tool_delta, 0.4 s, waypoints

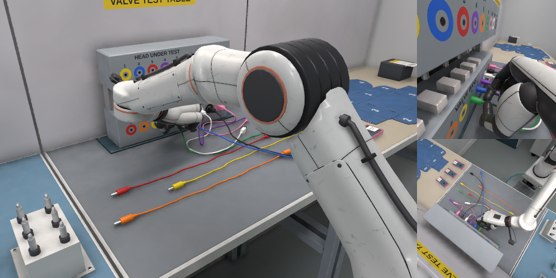R -97 412 901, -12 82 56, 77 -28 57, 0, tips 21 56 154, 26 76 157, 9 64 89, -14 60 80, -31 59 72. Base. Camera 1312, 1 45 89, 100 -1 0

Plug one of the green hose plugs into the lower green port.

R496501498501500499506t503489500i499512499m500498513r500498511l501497510 B501500501
